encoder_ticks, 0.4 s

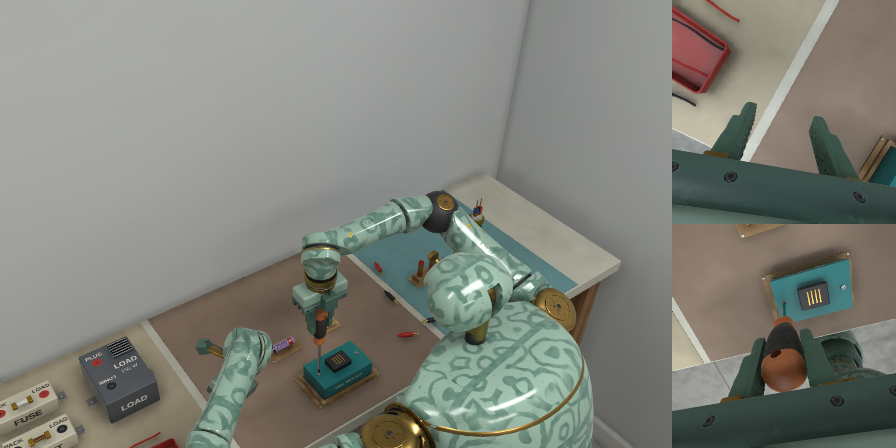R joints 129 0 -96 82 -97 106 -123, 456 69 216, 0 0 -100, -17 -99 0, 33. L joints 102 68 -80 126 -138 108 32, 490 303 135, 34 5 -94, 16 -99 0, 55. Torso joints 230. Base. Camera -365 853 1373, 56 -56 -61, -70 -72 2
3517,2044,953,2982,942,3259,644,33,3212,2822,1134,3482,477,3281,2408,55,230,0,0,2048

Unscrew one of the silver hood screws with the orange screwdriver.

3514,2043,964,2975,931,3276,1127,0,3211,2822,1134,3483,477,3280,2408,55,230,0,0,2048
